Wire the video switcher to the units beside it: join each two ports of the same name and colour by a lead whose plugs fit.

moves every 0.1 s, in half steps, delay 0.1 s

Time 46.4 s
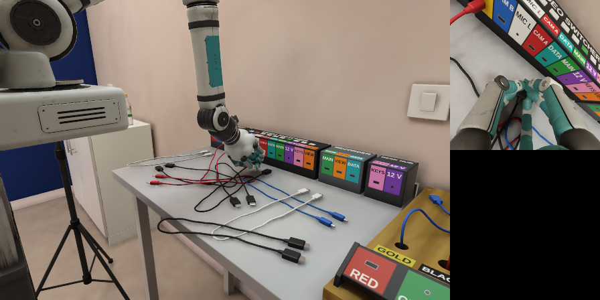C517 R522572468551568553554522419018t500486645i512496644m507511644r490521646l480489645e474430423

R470404519t500503498i496501497m498497498r501491496l506506497
R459404529500504500500t500504498i494502497m497495497r502490496l508507496
R448410539i495502497
R439422547500502500500i497501498m498497498r501492497l505507497
R430438558500502500500t500497502i503499502m502501501r497497500l500505500
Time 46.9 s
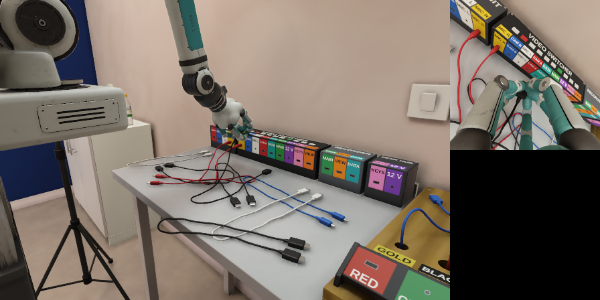C517 R510549477553568551552522417014t500488644i510497643m506510644r492519645l482489645e453411419

R426460568500504500500
R426486577t500498501i502499501l500506499
R426506579502502501500t500503498i496501497m498496497r501492496l506507496
R428520580502504501500t500504497i494502496m497495496r502490495l507507495
R429524579i495502497m497496497r502490496
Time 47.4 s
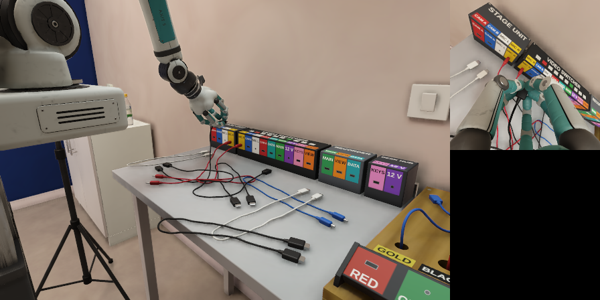C517 R491546498554568550549522416015t500487644i510496643m507510643r491520645l481489645e439411429

R429526579500502500500t500501499i497501498m498497498r500492497l506506497
R431528580500502500500t500497502i503499502m502502502r496497500l500505500
R434530582500504500500
R443536582t500498501i502499501m501501501r497496500
R462548582502502501500t500503499i496501498m498496498r501491497l506506497
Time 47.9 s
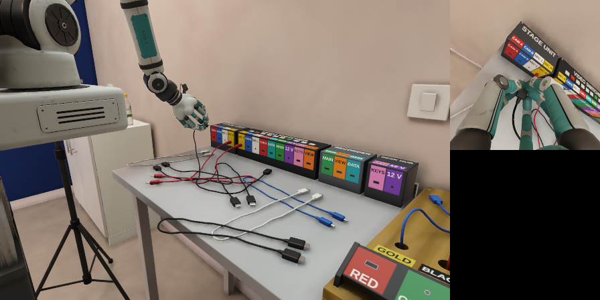C517 R473555520556568547547521414019t500485645i512496644m508511645r490521646l480490646e429421444

R488558577502502501500t500504498i494502497m497495497r502490496l508506496
R515562565i495502497
R528556550i497501498m498497498r500492497l506507497
R531542530t500497501i503499501m502502501r496497500l500505499
R523526516
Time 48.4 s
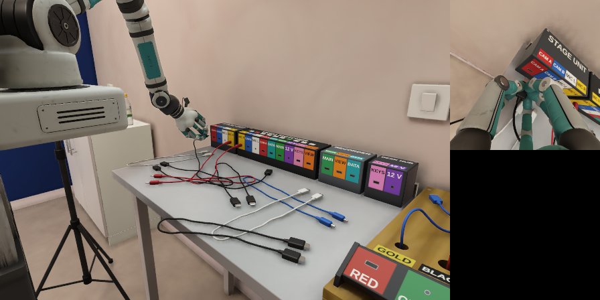C517 R476570536556568547546522414015t500487644i510497643m506510644r492520645l481489645e431439457

R510510506t500498501i502499501m502501501r497496500
Rt500503499i496501498m498496498r501491497l506506497
Rt500504498i494502497m497495497r502490496l508507496
R500498496i495502497
Rt500501500i498501499m499498499r500493498l505506498
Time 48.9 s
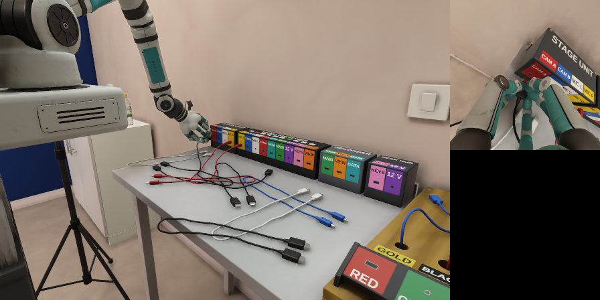C517 R477572537556568547546522414014t500488644i510497643m506510643r492520645l481489645e432440458

Rt500497501i503499501m502502501r496497499l500505499
hold
Rt500498501m502501501r497496499l500505499
Rt500502499i497501498m498497498r500492497l505506497
Rt500504498i494502497m497495497r502490496l508507496
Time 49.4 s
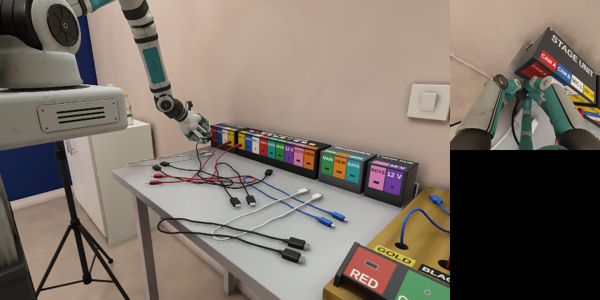C517 R477572537556568547546522414018t500486645i512496644m508511644r490521645l480490645e432440458

Rt500504498
hold
R503494495t500498502i502499502m502501501r497496500l501505500
R506490494t500497502i503499502r496497500l500505500
Rm502501501
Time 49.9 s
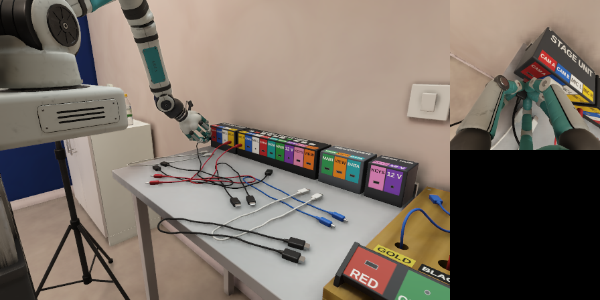C517 R478571537556568547546522414017t500486645i511496644m507511644r490521645l480489646e432440457

Rt500501499i499501499m499498499r499493498l504506497
Rt500504498i494502497m497495497r502490496l508507496
Rt500504498
Ri496501497
Rt500499500i500500499m500499500r499493498l503506498
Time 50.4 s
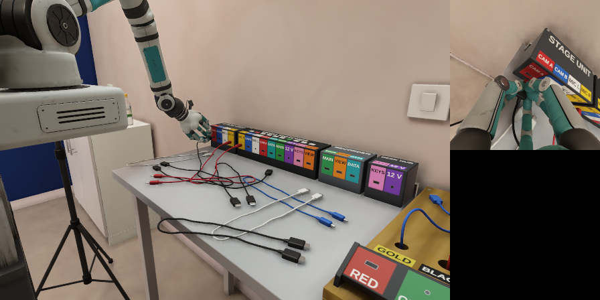C517 R478571537556568547546522414014t500488644i510497643m506509643r491521645l482489645e432440457

Rt500497501i503499501m502502501r497496499l499505499
Rm502502502l499505500
Rt500500501i500500501m501501501r498494499l501505499
Rt500504498i495502497m498496497r502490496l507506496
Rm497495497
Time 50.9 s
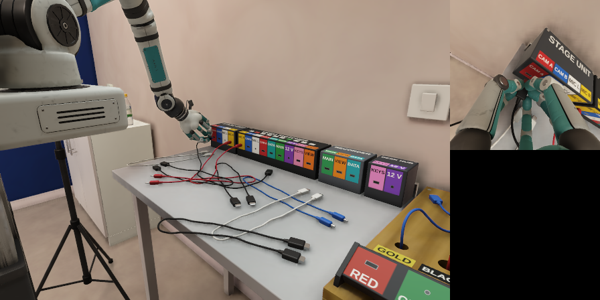C517 R478571537556568547546522414017t500486645i511496644m507510644r490521645l480490646e432440457

hold
Rt500499500i499500500m500499500r499493498l503506498
Rt500497502i503499502m502502502r497496500l499505500
R493488496
R484472492t500501500i500501500m501500500r498494498l502506499
